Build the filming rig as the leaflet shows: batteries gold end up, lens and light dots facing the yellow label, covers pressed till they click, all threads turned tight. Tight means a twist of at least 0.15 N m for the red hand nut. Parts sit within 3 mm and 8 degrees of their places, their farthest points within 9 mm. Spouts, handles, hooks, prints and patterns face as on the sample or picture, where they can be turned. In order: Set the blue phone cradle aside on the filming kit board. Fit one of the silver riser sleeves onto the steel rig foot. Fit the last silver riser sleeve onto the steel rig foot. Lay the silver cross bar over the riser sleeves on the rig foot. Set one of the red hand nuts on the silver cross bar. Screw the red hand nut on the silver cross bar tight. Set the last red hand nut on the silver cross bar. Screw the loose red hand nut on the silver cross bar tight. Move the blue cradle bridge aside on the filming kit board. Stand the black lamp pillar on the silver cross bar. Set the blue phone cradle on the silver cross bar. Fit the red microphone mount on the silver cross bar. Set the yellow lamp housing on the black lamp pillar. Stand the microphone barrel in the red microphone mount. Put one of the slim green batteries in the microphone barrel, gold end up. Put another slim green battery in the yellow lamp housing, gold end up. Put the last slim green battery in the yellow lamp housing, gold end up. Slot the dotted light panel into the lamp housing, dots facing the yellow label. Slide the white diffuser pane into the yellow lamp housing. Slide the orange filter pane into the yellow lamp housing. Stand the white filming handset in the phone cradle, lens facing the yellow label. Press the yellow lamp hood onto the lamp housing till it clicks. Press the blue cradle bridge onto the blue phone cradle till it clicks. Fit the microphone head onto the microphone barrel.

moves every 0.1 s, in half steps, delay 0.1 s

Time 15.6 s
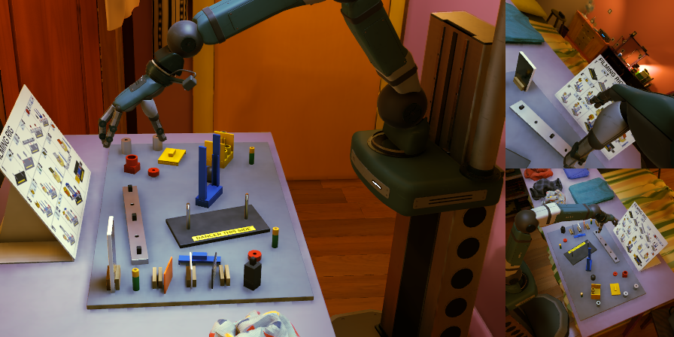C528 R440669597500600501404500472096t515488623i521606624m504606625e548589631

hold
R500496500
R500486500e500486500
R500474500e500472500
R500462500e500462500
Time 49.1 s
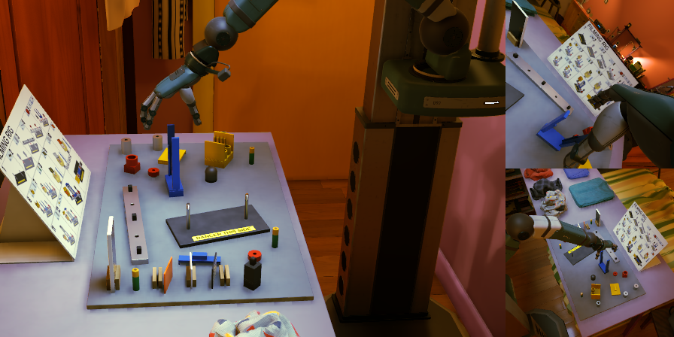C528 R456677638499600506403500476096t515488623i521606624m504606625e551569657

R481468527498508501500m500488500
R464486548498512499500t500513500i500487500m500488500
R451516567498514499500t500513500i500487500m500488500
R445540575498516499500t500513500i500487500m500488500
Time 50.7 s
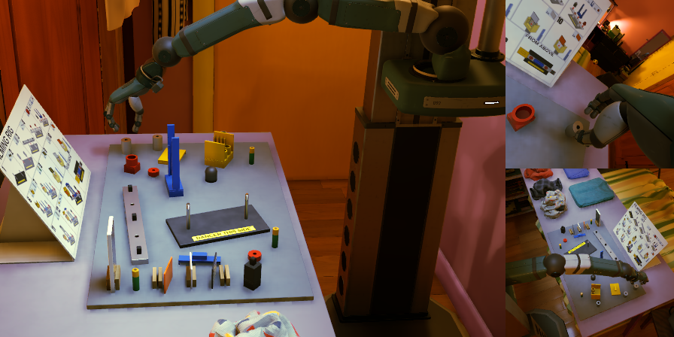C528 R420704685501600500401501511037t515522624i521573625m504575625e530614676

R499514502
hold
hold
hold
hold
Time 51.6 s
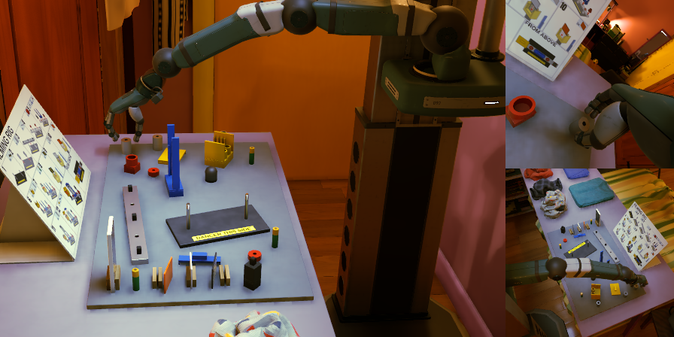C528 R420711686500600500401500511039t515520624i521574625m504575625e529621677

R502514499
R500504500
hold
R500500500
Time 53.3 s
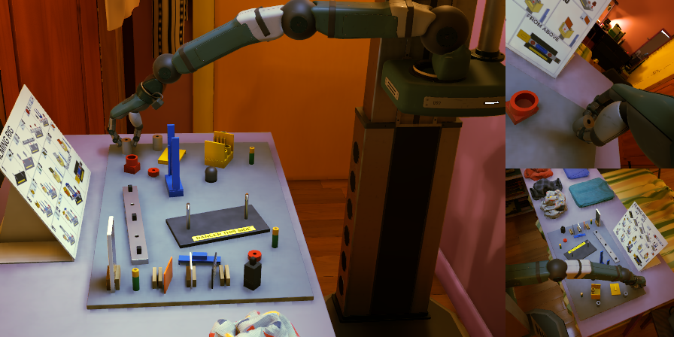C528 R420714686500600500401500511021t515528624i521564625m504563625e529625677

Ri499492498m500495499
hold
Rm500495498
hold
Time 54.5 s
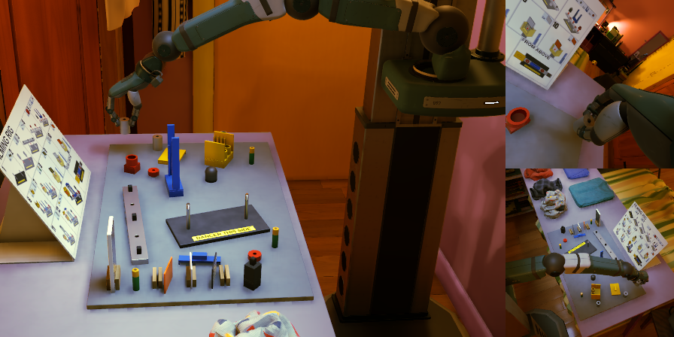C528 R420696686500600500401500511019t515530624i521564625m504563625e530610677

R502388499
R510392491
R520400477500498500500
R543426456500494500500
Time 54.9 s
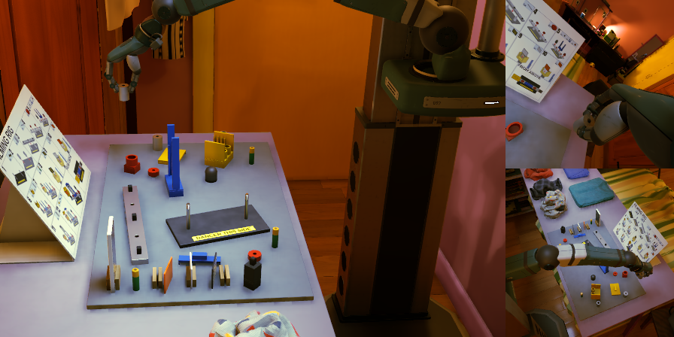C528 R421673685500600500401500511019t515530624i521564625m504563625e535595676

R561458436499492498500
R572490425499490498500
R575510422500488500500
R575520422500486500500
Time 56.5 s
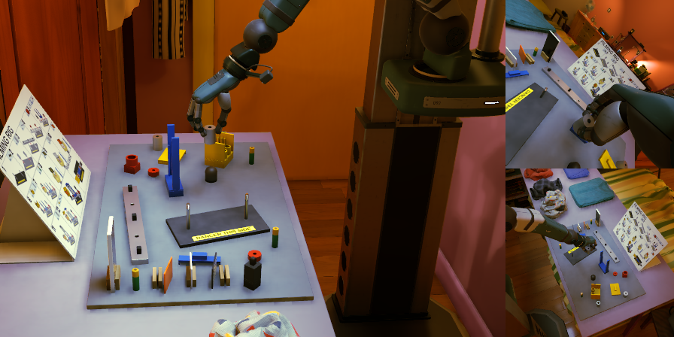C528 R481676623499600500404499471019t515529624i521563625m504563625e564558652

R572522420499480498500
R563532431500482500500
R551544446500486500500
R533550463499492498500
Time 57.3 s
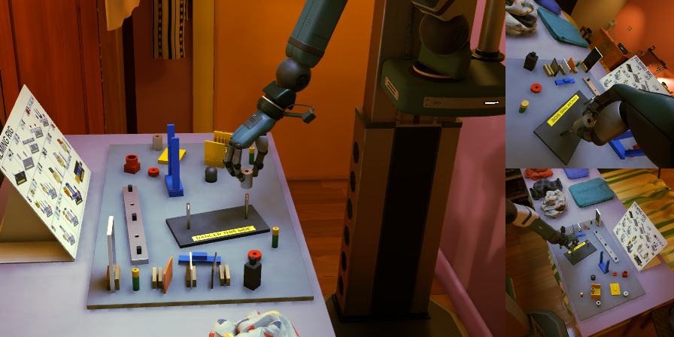C528 R500691602501600500412501453019t515529624i521563625m504563625e563563640

hold
hold
hold
hold
R501500502496504501500
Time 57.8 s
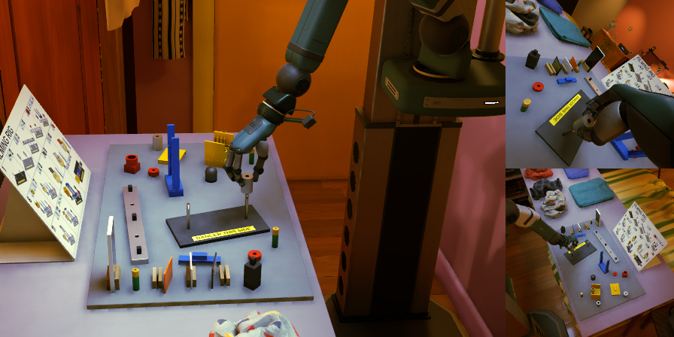C528 R500693602500600500412500453019t515529624i521563625m504563625e562564639

R501500502494508502500
R501500502494508500500
R501500502496506499500
hold
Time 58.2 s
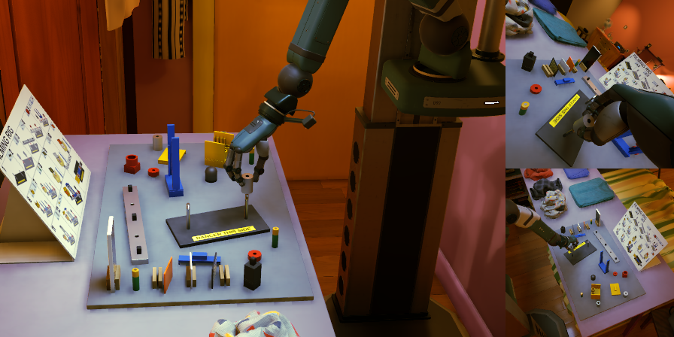C528 R501693602500600496410499457019t515529624i521563625m504563625e562564639

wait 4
R500502500
R500506500
R500510500498500501500
R500510500
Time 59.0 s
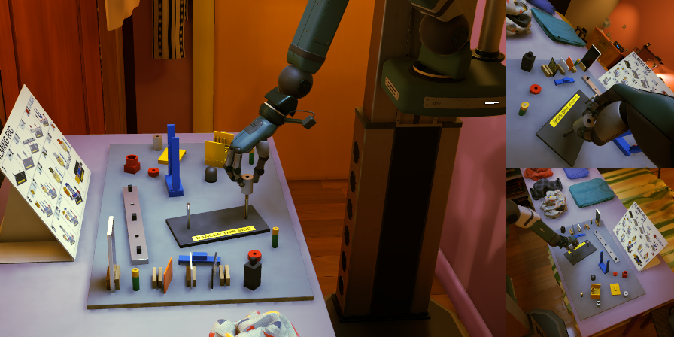C528 R501694602500600496410498457019t515529624i521563625m504563625e562564639

R501510502500500500500
R501508502
R500510500
R500510500
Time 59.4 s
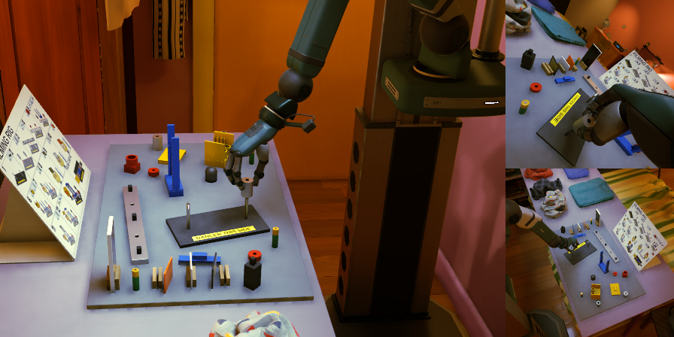C528 R501696602500600496409498458019t515529624i521563625m504563625e560566639

R500508500
R500508500t502512497i499491497m501496499
R500510500
R500510500
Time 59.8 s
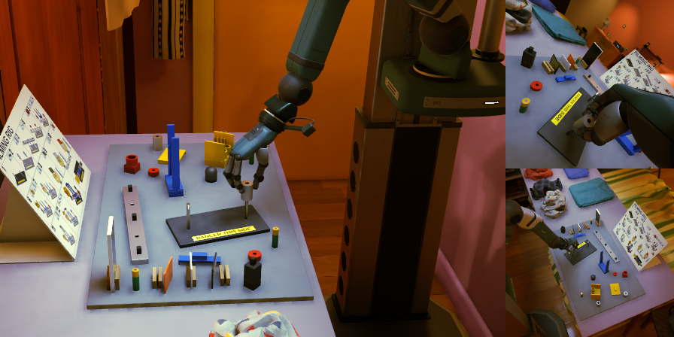C528 R501698602500600496409498458019t515529624i521563625m504563625e559567638

R500508500
hold
hold
R500518500
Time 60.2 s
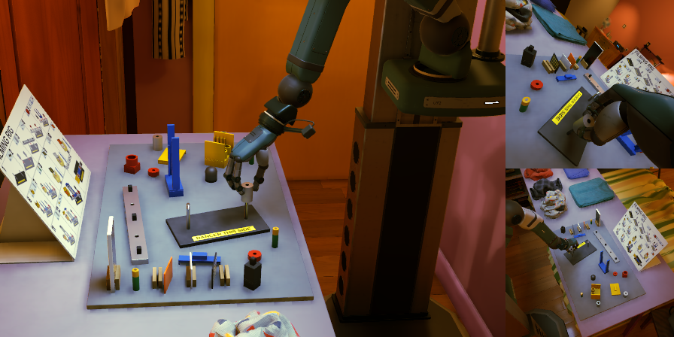C528 R501699602500600496409498458019t515529624i521563625m505562625e558568637

R500530500
R500542500
R500544500
R500536500
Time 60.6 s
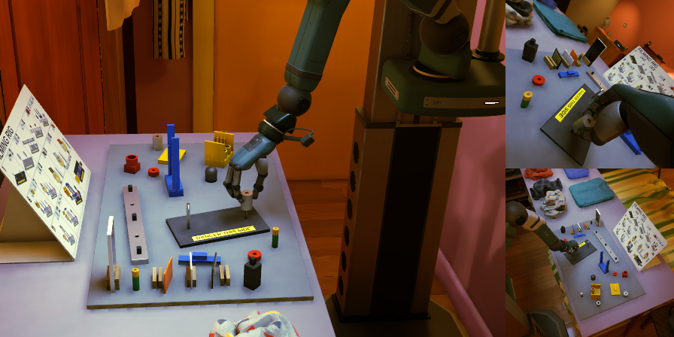C528 R500705602500600496409498458019t515529624i521563625m505562625e555572636

R500524500
R500512500
R500504500
hold
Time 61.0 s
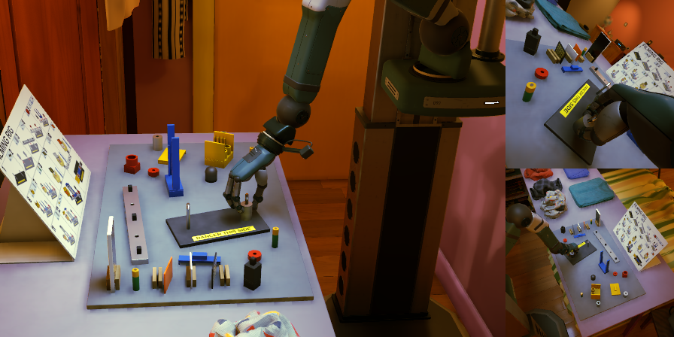C528 R500711602500600496409498458019t515529624i521563625m505562625e552577634

hold
R503500516500504500500t502519494i499488496m500495498
R503500532500506500500t503521493i499487495m500494498
R501500546500508500500t501520493i499485494
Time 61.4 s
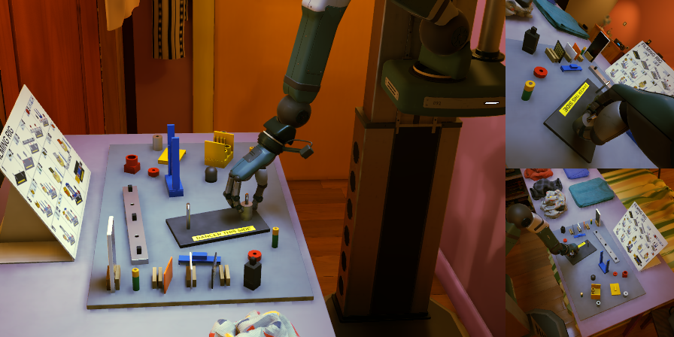C528 R501711604500600495409498459018t517531624i521565626m504562625e552576635

R499500554500510500500t499518494i499483494
R494500558500512500500
R488500558500512500500t497517494
R485500555500512500500
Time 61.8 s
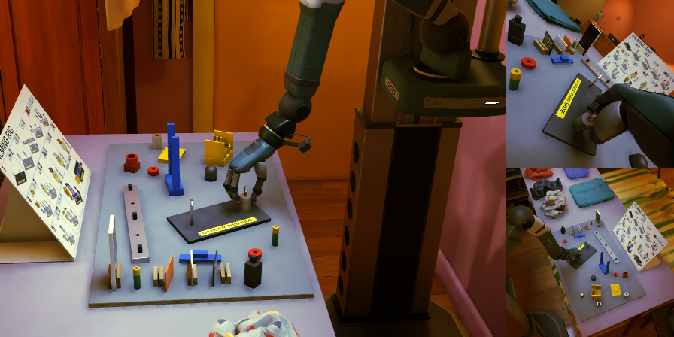C528 R500711613499600495406497466017t519531624i521565625m504561625e551576639

R483500557500512500500
R484500559500512500500
R486500558500512500500t496519494
R485500555502512499500
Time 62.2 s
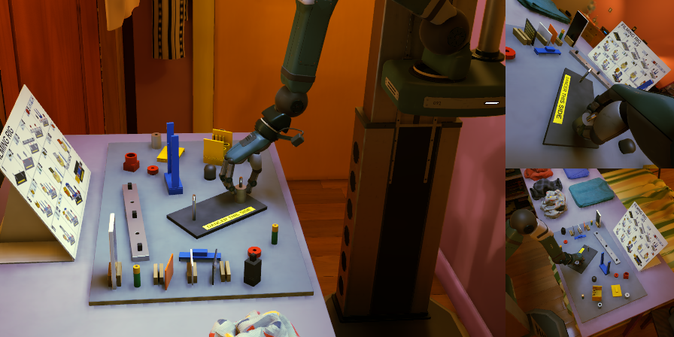C528 R497711624498600495403497474017t518531624i521565625m504561625e549575645

R481500549502512499500
R478500540500510500500
R481500528
R488500516
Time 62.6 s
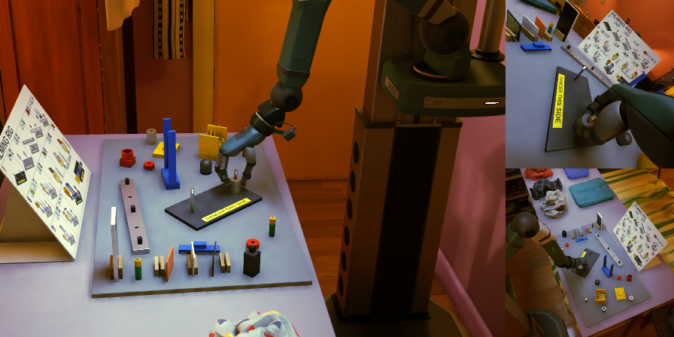C528 R493711632498600495402497481017t516530624i521563625m504561625e547575650

hold
hold
hold
hold
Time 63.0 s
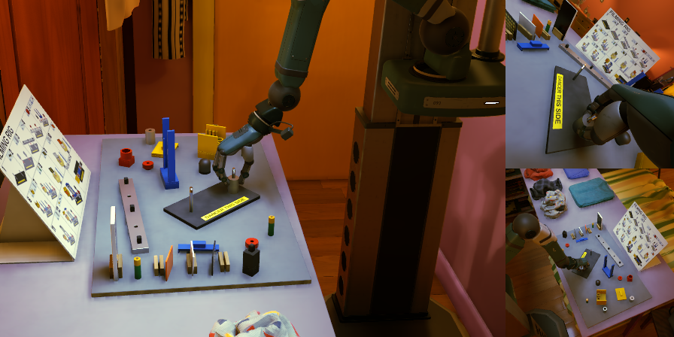C528 R492711633498600496402497482017t515530624i521563625m504561625e547576651

R499500502
Rt499515495i500489496m500496498
Rt500505499i500496499m500499500
Rt501499500i500501500m500501500
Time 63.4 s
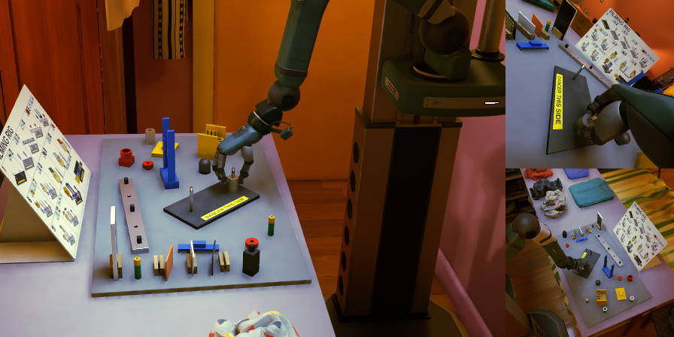C528 R492711634498600496402497482018t514530624i521563625m504562625e547576651

Rt501497500i499503500m500503500
Rt500495500i500505500m500505500
R500500500t500490500i500511500m500513500
Rt500492500i500509500m500510500
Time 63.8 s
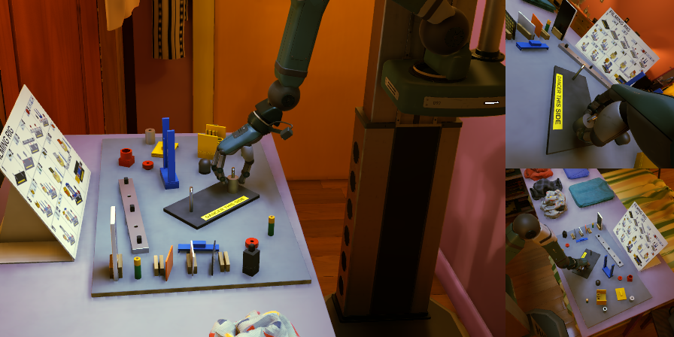C528 R492711634498600496402497482026t515526624i521567625m504566625e547576651

Rt500495500i500505500
Rt500499500
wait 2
R500498500
R500496500
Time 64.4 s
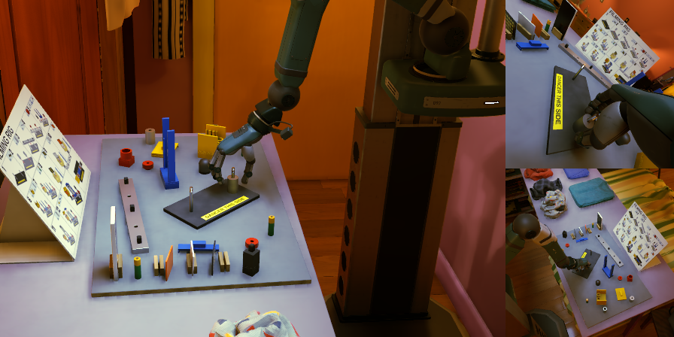C528 R492711634498600496402497482040t515519624i521574625m504574625e547576651

R500486500
R500474500
R500458500
R501450502
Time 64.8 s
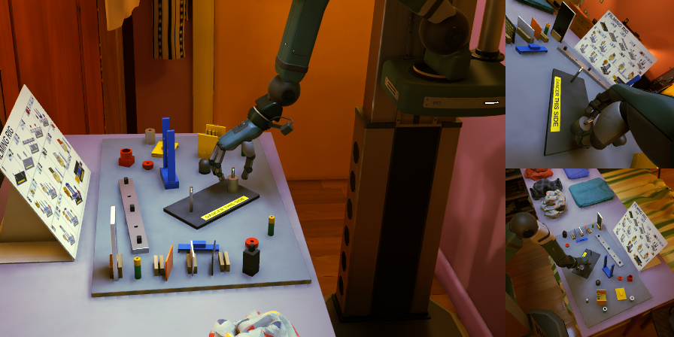C528 R492707634498600496402497482040t515519624i521574625m504574625e548573651

R500452500
R500460500499500498500
R500476500
hold
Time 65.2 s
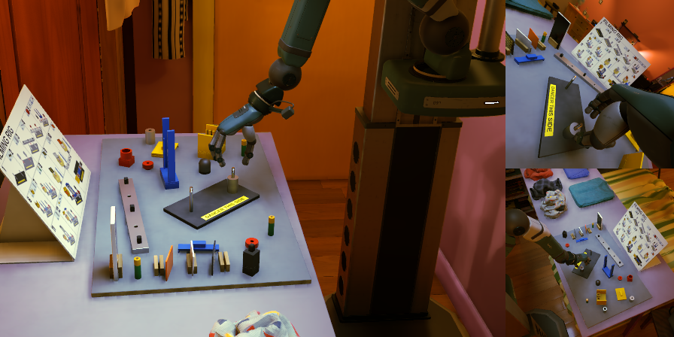C528 R492698634498600496402498482040t515519624i521574625m504574625e554566653

R500500500500500500500
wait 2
Rt500497500i500504501m500496498
Rt500487502i498515502m501483488
Rt500476501i496521501m501470467
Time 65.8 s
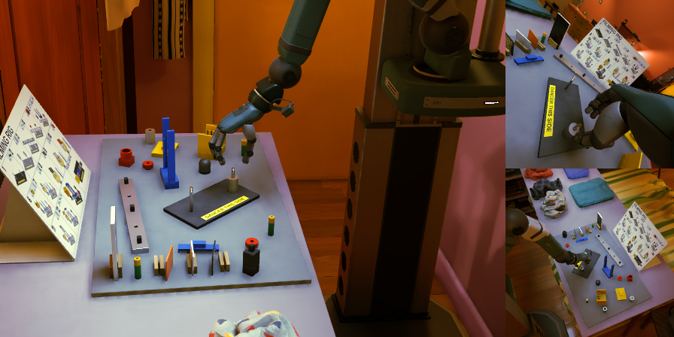C528 R492698634498600496402498482040t515519624i521575625m504574625e555565653

Rt500473498i495526497m502475458
Rt500480497m501487463
Rm501497483
Rm500499494
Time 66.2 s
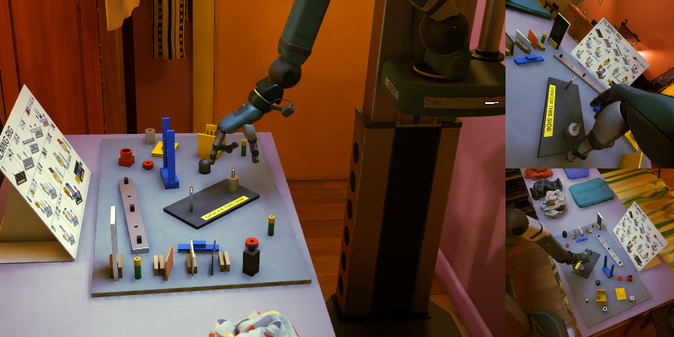C528 R492698634498600496402498482066t515492624i516602625m506544583e555565653

Rm500500497
Rt501502501i500499501
R499502498502498499500t501516502i500482502
R501506496504494499500i500482502
